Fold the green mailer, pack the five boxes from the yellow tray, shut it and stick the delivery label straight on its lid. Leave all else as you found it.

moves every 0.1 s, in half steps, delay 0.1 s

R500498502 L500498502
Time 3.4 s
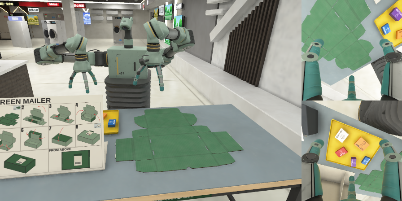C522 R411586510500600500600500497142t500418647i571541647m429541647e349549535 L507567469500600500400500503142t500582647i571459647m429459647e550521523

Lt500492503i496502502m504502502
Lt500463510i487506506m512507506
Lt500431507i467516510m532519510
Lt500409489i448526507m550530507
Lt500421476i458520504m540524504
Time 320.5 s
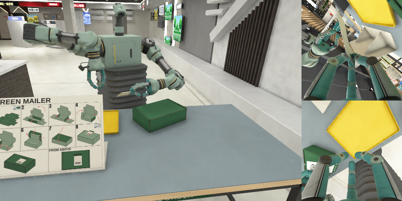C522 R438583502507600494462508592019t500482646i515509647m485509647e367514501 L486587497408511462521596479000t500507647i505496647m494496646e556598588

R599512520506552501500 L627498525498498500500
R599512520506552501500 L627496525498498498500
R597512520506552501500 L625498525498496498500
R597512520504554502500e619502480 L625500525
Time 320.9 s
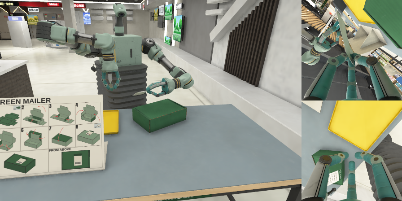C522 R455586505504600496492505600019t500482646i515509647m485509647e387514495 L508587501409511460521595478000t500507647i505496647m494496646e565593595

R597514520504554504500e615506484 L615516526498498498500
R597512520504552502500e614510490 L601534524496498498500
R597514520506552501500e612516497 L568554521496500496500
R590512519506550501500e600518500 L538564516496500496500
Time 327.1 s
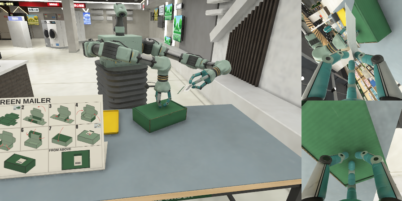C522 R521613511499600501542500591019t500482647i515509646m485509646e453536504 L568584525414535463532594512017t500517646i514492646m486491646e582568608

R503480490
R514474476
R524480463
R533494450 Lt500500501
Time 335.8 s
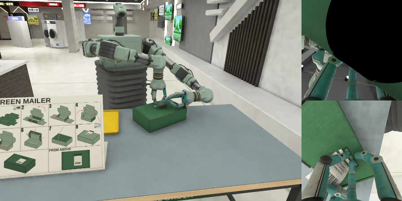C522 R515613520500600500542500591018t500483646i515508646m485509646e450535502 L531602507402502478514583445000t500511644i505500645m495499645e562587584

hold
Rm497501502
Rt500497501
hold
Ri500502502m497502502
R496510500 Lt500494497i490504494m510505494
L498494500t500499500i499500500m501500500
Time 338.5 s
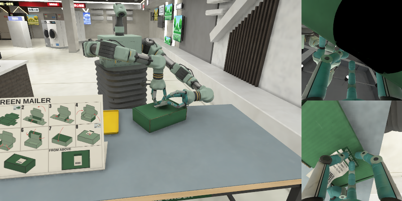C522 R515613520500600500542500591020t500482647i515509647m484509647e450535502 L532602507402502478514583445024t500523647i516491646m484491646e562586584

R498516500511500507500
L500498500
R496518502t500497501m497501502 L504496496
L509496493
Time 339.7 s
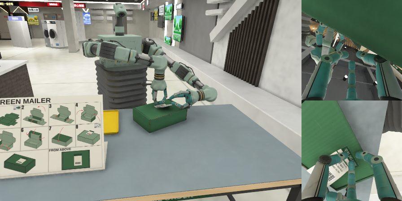C522 R516613519497600505542497590021t500482646i516510647m485508646e451536502 L537601504404504474518582446022t500520646i516491646m484491646e562582580

L506496499t500499500
hold
hold
hold
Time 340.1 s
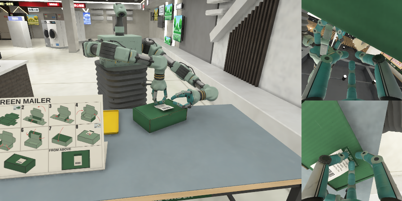C522 R516613519497600505542497590020t500482646i516509646m485508646e451535502 L539601503404505472520582447021t500519646i516491646m484491646e562582580

Rt500499502m497504502
hold
L494498503
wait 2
Rt500497501
hold
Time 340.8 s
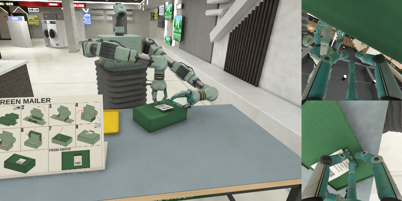C522 R515613519497600504543497590020t500483646i516509646m484509646e451535502 L539601503404505472520582447021t500519646i516491646m484491646e562582580

Rm497502502
Rt500497502
R492516505t500492502i504502500m493505502 L499494506
R494510505t500487502i507504500m488508502 L523484526
R495502507t500486502m487509502 L551470547
R496492504t500485502i504502500m486509502 L569454565
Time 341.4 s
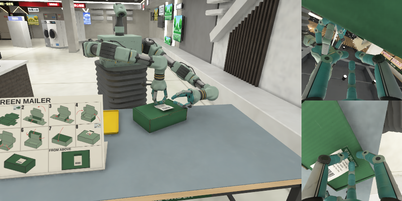C522 R515613520497600505542497591030t500478646i521512646m480511646e451535502 L542599506404505472520582447021t500519646i516491646m484491646e565581583

R496486504t500487502m489508502 L570446573
R495486507 L564442576
R493490513500502500500t500505499i497498499m505497499 L560440578
R493506511t500515496i490494496m515490495 L558440577
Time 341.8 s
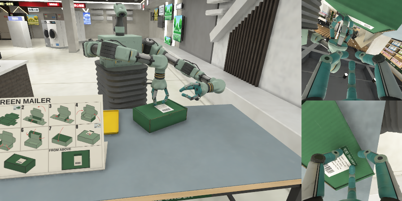C522 R515611521496600506543496590046t500467648i522513646m471518648e451534502 L555591518404505471520582447021t500519646i516491646m484491646e574578595

R495518507t500507499i501500500m506495499 L553446571
R494516503498500498500t500504499i497498499m505496498 L535462549
R496500498496500496500t500497501i506503502m497502501
R503484490493500495500t500497502m497502502 L499492508
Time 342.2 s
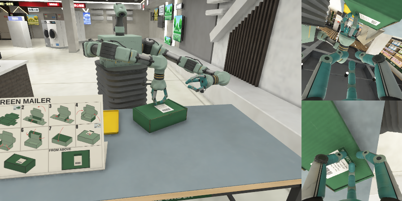C522 R515613522497600504543497590029t500477645i518511645m480511645e451535502 L563584527404505471520582447021t500519646i516491646m484491646e578574602

R510474477491500493500t500496502m496502502
R519480466t500498501m498501501
R522498464
R517520474500500500500t500501500
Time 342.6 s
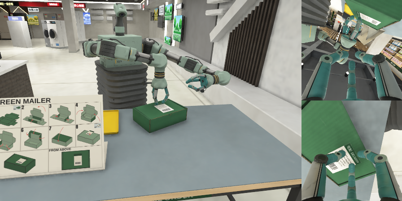C522 R518611516500600501543500590036t500473647i522513646m477513647e451534503 L563584527404505472520582447021t500519646i516491646m484491646e578574602

R509532487502500502500m501500500
R500520496
R498502498500500500500
R501488492498500498500t500499500
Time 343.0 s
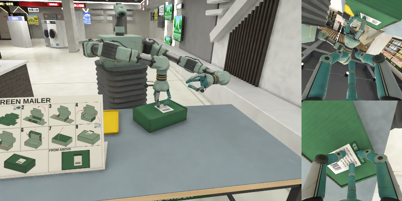C522 R519613515499600501543499590035t500475647i522513646m478514646e452536503 L563584528404505472520582447021t500519646i516491646m484491646e578574602

R506474483m500499500
R517478468
R522492464
R519516470
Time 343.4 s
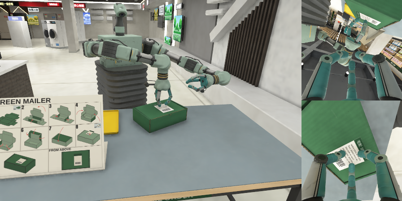C522 R522611510500600501543500590036t500474647i523513646m478513647e454534504 L563584527404505472520582447021t500519646i516491646m484491646e578574602

R509530485502500502500
R502526496
hold
R496492498498500498500
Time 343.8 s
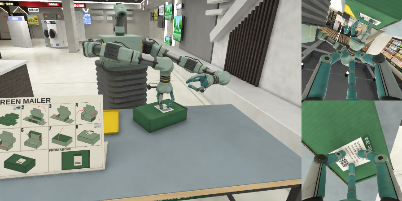C522 R524613508499600501543499590035t500474646i522513646m478513646e456537505 L563584528404505472520582447021t500519646i516491646m484491646e578574602

R499474492i500501501
R513472473498500498500
R526480457
R522506464
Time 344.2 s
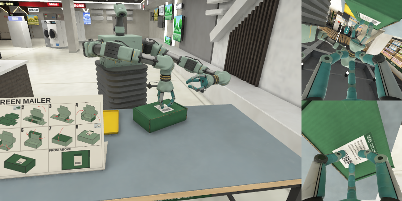C522 R526610504500600501543500590036t500474647i523513647m478513646e457536506 L563584527404505472520582447021t500519646i516491646m484491646e578574602

R512526481500500500500
R501532494502500502500
R498524500
R496498500500500500500
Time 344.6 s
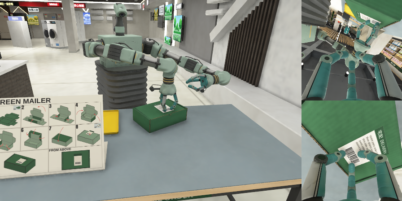C522 R528614501499600502543499590036t500474646i522513646m478513646e460539508 L563584528404505472520582447021t500519646i516491646m484491646e578574602

R494478501
R492454499498500498500t500501500m500501500
R484434498
R465432495498500498500
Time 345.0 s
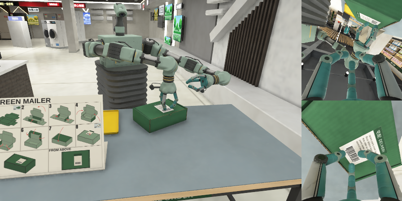C522 R527608501499600501543500590036t500474646i522513647m478513646e458535507 L563584527404505472520582447021t500519646i516491646m484491646e578574602

R445440492
R418444482
R395446475t500499500
R380444468500500500500
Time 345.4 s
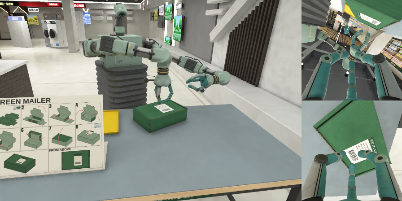C522 R516598498500600500543500590036t500474646i522513647m478513646e446526501 L563584527404505472520582447021t500519646i516491646m484491646e578574602

R374444469
R372444471
R372444471
R374444469
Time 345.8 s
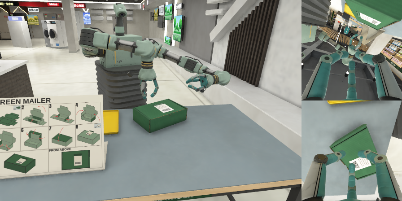C522 R494589493500600500543500590036t500474646i522513647m478513646e424519495 L563584527404505472520582447021t500519646i516491646m484491646e578574602

R382448470
R416462480
R455480493
hold
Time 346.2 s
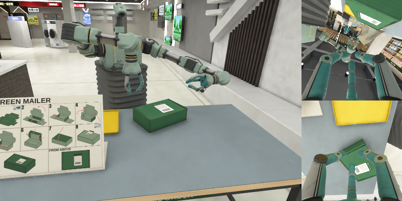C522 R479582489500600500543500590036t500474646i522513647m478513646e409514494 L563584527404505472520582447021t500519646i516491646m484491646e578574602

hold
hold
hold
R496498500
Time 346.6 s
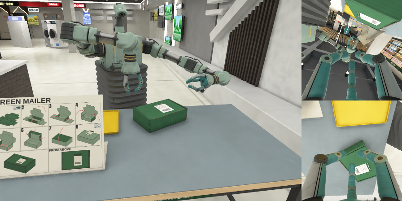C522 R479582489500600500543500590036t500474646i522513647m478513646e409514494 L563584527404505472520582447021t500519646i516491646m484491646e578574602

hold
hold
hold
hold
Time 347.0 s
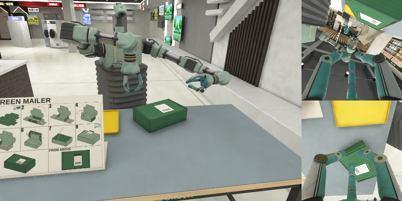C522 R479582489500600500543500590036t500474646i522513647m478513646e409514494 L563584527404505472520582447021t500519646i516491646m484491646e578574602

hold
hold
hold
hold
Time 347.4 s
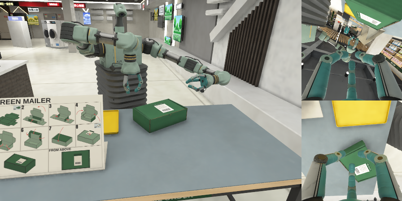C522 R479582489500600500543500590036t500474646i522513647m478513646e409514494 L563584527404505472520582447021t500519646i516491646m484491646e578574602

done
